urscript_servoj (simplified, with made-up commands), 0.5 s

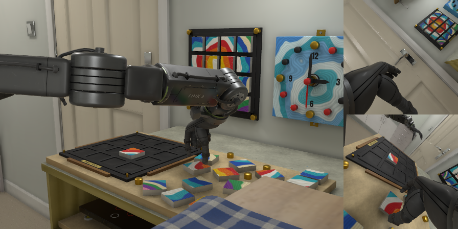R joints 87 49 -95 55 130 -79 -88, 578 -323 57, 0 0 -100, 5 100 0, 38, tips 12 5 104, 12 74 105, 5 36 62, -8 34 56, -18 33 50. L joints -21 53 22 128 21 -32 37, 500 379 130, 71 0 -71, -71 0 -71, 81, tips 13 10 103, 18 -89 104, 3 -90 105, -11 -90 102, -24 -88 86. Torso joints 629. Base. Camera 68 -1014 344, 52 83 -21, 84 -54 -1
right: servoj([1.5114, 0.8492, -1.6643, 0.9573, 2.2690, -1.3708, -1.5279])
right: rq_move(134)
right: set_thumb([0.012, 0.005, 0.104])
right: set_index([0.012, 0.074, 0.105])
right: set_middle([0.005, 0.036, 0.062])
right: set_ring([-0.008, 0.034, 0.056])
right: set_little([-0.018, 0.033, 0.050])
left: servoj([-0.3730, 0.9175, 0.3836, 2.2412, 0.3705, -0.5595, 0.6376])
left: rq_move(0)
left: set_thumb([0.013, 0.010, 0.103])
left: set_index([0.018, -0.089, 0.104])
left: set_middle([0.003, -0.090, 0.105])
left: set_ring([-0.011, -0.090, 0.102])
left: set_little([-0.024, -0.088, 0.086])
set_torso([0.629])
set_base([0.000, 0.000, 0.0000])

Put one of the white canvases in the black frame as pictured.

right: servoj([1.4789, 0.8393, -1.6604, 0.9408, 2.2643, -1.3494, -1.5500])
right: set_thumb([0.012, 0.004, 0.104])
right: set_index([0.012, 0.075, 0.105])
right: set_middle([0.005, 0.036, 0.063])
right: set_ring([-0.009, 0.034, 0.056])
right: set_little([-0.018, 0.033, 0.051])
set_base([0.000, 0.000, -0.0001])
